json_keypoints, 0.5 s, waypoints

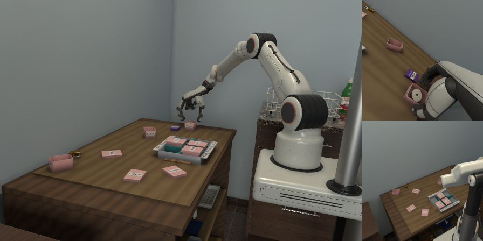R 593 -512 75, 0 0 -100, 100 7 0, 70, tips 21 21 177, 34 112 178, 9 113 178, -14 57 93, -30 55 85. Base. Camera 153 1012 459, 30 -92 -25, -95 -32 4
{"arm": {"points": [593.4, -512.0, 194.5, 548.3, -515.6, 74.6, 638.1, -509.2, 74.4], "thumb": [21.1, 20.8, 176.8], "index": [33.5, 111.7, 178.3], "middle": [8.9, 112.6, 178.2], "ring": [-13.6, 56.7, 93.3], "little": [-30.5, 55.3, 84.7]}, "base": [0.0, 0.0, 0.000]}

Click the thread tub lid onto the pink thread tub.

{"arm": {"points": [592.9, -511.9, 213.1, 548.2, -516.0, 93.1, 638.2, -509.7, 93.2], "thumb": [21.0, 21.0, 176.8], "index": [33.5, 111.8, 178.2], "ring": [-13.7, 56.7, 93.4], "little": [-30.2, 55.3, 84.8]}}
